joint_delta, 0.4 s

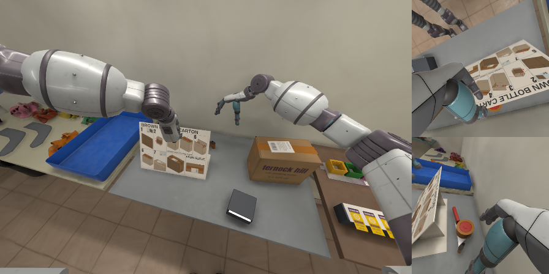R joints 75 41 -64 86 87 -61 -7, 766 -122 1047, -15 16 -98, 69 72 1, 119, tips 21 -14 152, 34 129 154, 9 130 155. L joints 123 46 -124 125 71 -55 -97, 626 141 1092, 85 -11 -52, 53 7 84, 8, tips 21 -38 153, 23 -78 155, 9 -55 93. Torso joints 552. Base. Head 0 46. Camera 132 0 1533, 70 0 -72, 0 -100 0

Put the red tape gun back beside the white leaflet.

R508594517594538475524500t500500500i500500500m500500500 L499499500499500500500500t500501500i500500500m500500500 B500500500 E501500
